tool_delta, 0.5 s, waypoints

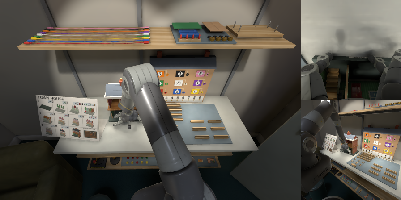R -144 865 655, -2 96 29, -100 -1 -2, 110, tips 0 -68 176, 30 124 158, 0 66 178, -30 125 157. Base. Camera 889, 0 70 72, 100 0 0

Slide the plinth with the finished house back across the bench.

R450501515500499501499t500500500i500501500m500499500r500501500 B500500500
